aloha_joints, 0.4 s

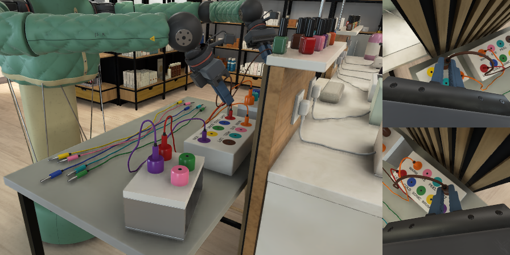R joints 88 29 -85 70 98 -58 -25, 1042 -64 204, 32 51 -80, 88 -47 6, 12. L joints 98 50 -94 90 78 -56 17, 988 302 255, 59 -19 -79, -43 -90 -10, 12. Torso joints 613. Camera 1424 -696 425, -57 72 -39, 77 63 4
[1.704, 0.869, -1.641, 1.566, 1.368, -0.981, 0.299, 0.11, 1.543, 0.504, -1.481, 1.226, 1.716, -1.007, -0.439, 0.11, 0.613]

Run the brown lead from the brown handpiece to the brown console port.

[1.612, 0.880, -1.617, 1.550, 1.381, -0.861, 0.319, 0.00, 1.453, 0.484, -1.446, 1.180, 1.760, -0.948, -0.503, 0.00, 0.618]
